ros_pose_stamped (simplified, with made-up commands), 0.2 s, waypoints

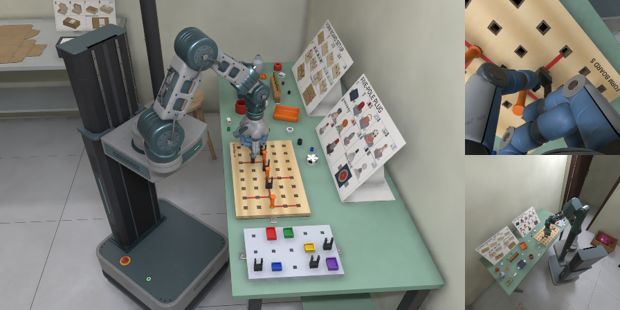R 330 233 78, 0 0 -100, -65 76 0, 21, tips 0 -20 157, -15 0 129, 0 20 157, 23 0 97. Base. Camera 934 -705 1042, -45 60 -66, 80 60 1
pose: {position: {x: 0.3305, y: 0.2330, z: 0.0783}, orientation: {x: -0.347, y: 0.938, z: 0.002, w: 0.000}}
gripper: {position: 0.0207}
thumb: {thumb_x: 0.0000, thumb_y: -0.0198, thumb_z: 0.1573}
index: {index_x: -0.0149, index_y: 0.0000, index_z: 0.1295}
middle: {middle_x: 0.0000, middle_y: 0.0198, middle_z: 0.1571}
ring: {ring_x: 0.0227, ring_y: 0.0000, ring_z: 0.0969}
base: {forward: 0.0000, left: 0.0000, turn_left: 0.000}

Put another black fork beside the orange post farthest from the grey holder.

pose: {position: {x: 0.3305, y: 0.2331, z: 0.0722}, orientation: {x: -0.347, y: 0.938, z: 0.002, w: 0.000}}
gripper: {position: 0.0058}
thumb: {thumb_x: 0.0000, thumb_y: -0.0173, thumb_z: 0.1564}
index: {index_x: -0.0172, index_y: 0.0000, index_z: 0.1270}
middle: {middle_x: 0.0000, middle_y: 0.0151, middle_z: 0.1558}
ring: {ring_x: 0.0234, ring_y: 0.0000, ring_z: 0.0990}
base: {forward: 0.0001, left: 0.0000, turn_left: 0.000}
